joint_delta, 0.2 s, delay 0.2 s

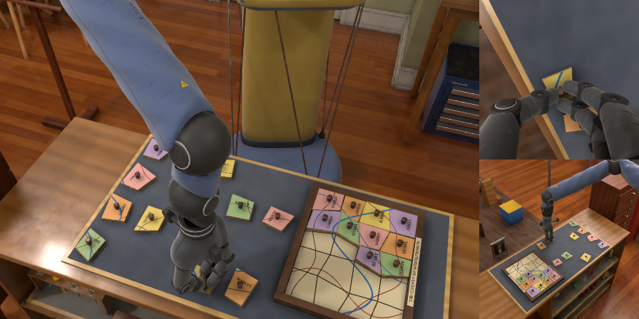R joints 99 29 -123 79 -64 13 6, 900 -256 838, 0 0 -100, -70 72 0, 0, tips 0 -12 175, 15 14 178, -15 7 175. Torso joints 705. Base. Camera 1330 -193 1646, -68 1 -74, 1 100 0

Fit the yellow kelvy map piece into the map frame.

R514503507510486504504499t500504499i500493498m500501501 B500500500
